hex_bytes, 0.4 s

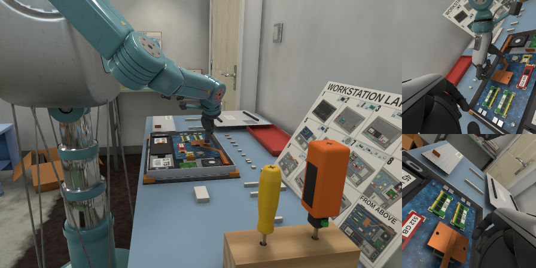R 25 308 903, 0 100 0, 10 0 100, 32, tips 16 15 108, 16 80 109, 6 44 74. L -104 194 1043, 0 100 0, -96 0 27, 11, tips 18 -28 106, 17 -65 107, 6 -44 74. Base. Camera 348, 0 30 95, 100 0 0

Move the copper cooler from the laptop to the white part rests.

7D88527FB7FD801527AB1800800800800800800800800800800800800800800800E07800800800800800800800800800800800800
